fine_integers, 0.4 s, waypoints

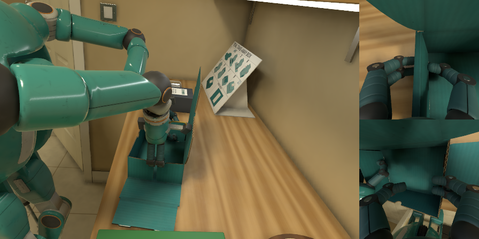R 488 -76 72, 8 38 -92, -2 -92 -38, 46, tips 0 -33 130, 12 30 131, -12 31 131. L 533 107 27, 69 6 -72, -6 -99 -14, 19, tips 0 24 130, 12 -12 130, -12 -12 130. Base. Camera 516 -631 466, 2 89 -46, 99 3 11
48798,-7603,7222,-27495,473,-1046,4610,0,-3256,12978,1152,3041,13051,-1151,3087,13079,53347,10695,2658,-28109,1672,-11308,1890,0,2364,12952,1151,-1247,13048,-1151,-1224,13046,0,0,0

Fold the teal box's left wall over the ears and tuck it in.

48602,-7647,6235,-27331,554,-851,4964,0,-3237,12960,1151,3542,13252,-1151,3365,13229,53341,10558,2429,-29828,392,-11564,1182,0,1791,12762,1151,-905,12911,-1152,-791,12874,2,-8,-1
